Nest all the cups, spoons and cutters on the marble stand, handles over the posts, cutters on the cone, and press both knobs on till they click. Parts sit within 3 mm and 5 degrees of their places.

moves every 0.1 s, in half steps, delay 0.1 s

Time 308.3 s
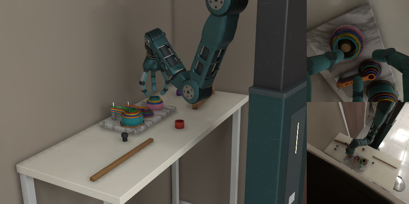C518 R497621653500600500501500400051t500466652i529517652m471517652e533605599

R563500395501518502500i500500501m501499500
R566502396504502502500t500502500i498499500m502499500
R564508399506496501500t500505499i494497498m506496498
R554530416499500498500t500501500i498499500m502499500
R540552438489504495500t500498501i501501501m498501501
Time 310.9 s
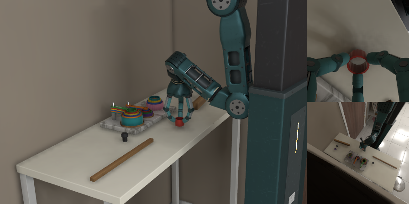C518 R519636617499600500480500402032t500476652i521512652m479512652e566609571

R478420545508496502500
R465432568511494502500
R453456591504498499500
R448480604496502498500
R448494607491504497500
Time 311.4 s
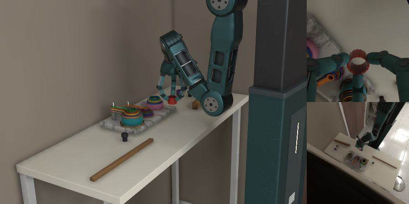C518 R511618631498600505483505402032t500476652i521512652m479512652e545609584

R448500607492504498500
R451500597
R458502583
R469506561
R480510538
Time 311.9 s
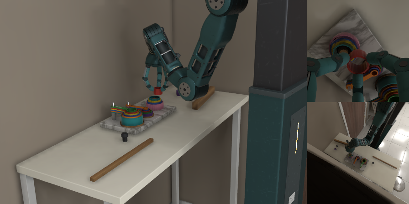C518 R498617658500600499481499402032t500476652i521512652m479512652e529602604

R490508517
hold
hold
hold
hold
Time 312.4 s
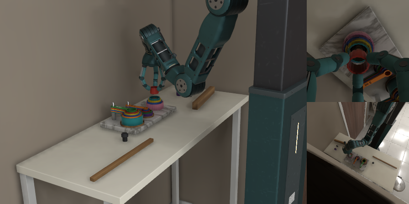C518 R496618663500600500481500402032t500476652i521512652m479512652e528600607

R500510500
R500520500
R500526500
R500528500
R500528500
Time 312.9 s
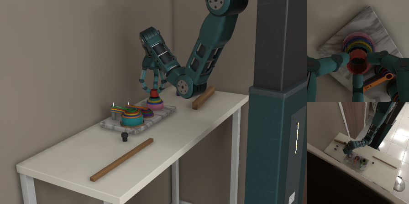C518 R495622663500600500481500402032t500476652i521512652m479512652e529601605

R500524500
R500514500
hold
hold
Rt500504498i495497498m504497498
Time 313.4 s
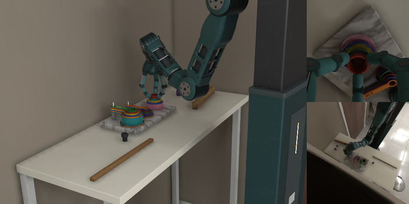C518 R496627663500600500481500402031t500476652i521512652m479512652e530602604

Rt500501500i499500500m501500500
Rt500499500i501500500m499500500
Rt500498500i502501500m499501500
Rt500498500i502501500m498501500
Rt500497500i503502500m498501500
Rt500497500i504502500m497502500
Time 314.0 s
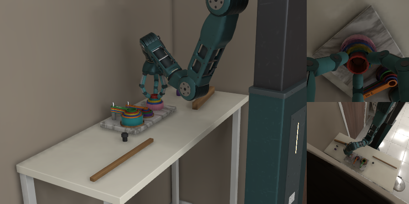C518 R496627663500600500481500402036t500473652i522513652m477513652e530602603

Ri504502501
Rt500498500
Rm498501500
R500488500
R501470502
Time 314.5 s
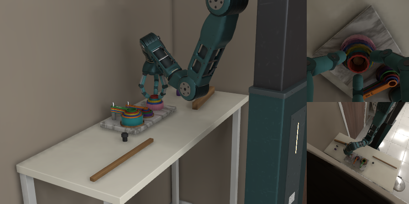C518 R496627663500600500481500402044t500470652i527515653m474515652e531602603

R513466525500504500500t500502500i499499500m501499500
R533478565499508498500t500504499i495497498m504497499
R549490595499512498500t500502500i498499500m501499500
R558496611500516500500
R561500616500518500500t500503499i496498499m504498499
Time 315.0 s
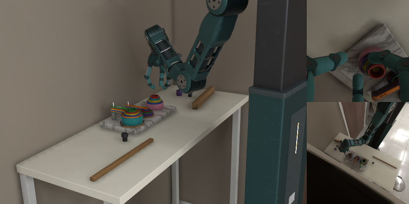C518 R503621678500600499474500403039t500472652i524514652m476514652e529598613

R562500618501518502500t500501500i499499500m501500500
R561498616503518501500t500501500i498499500m502499500
R561500616502518499500t500504499i495497498m505497498
R556514609502514499500t500500501i499500500m500500501
R548536593503510501500t500503499i496498499m504498499
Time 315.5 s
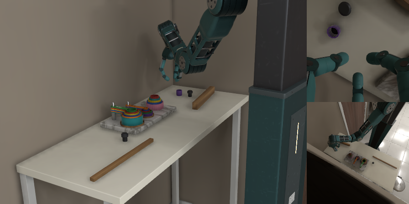C518 R520621709500600498459499409031t500476651i520512651m479512651e533586633

R535552564t500498501i503502502m498501502
R517552532m498501501
R504538509i503502501
R498518501
hold
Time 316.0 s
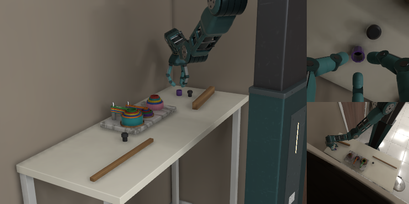C518 R526632721500600499456499410035t500474652i522513653m478513652e536578642

hold
hold
R499514498
R499528498t500502500i498499500m502499500
R499534498t500503499i496498499m504498499
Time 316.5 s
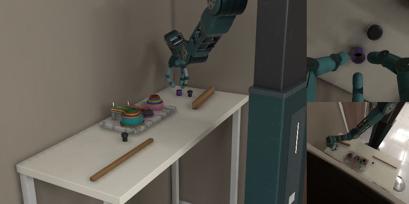C518 R526634721500600500456500410036t500474652i523513652m477513652e536578642

R497530499t500502500i498499500m502499500
R500518500t500504500i496498500m504498500
R500506500
Rt500504500i496498500m504498500
Rt500502499i497498499m503498499
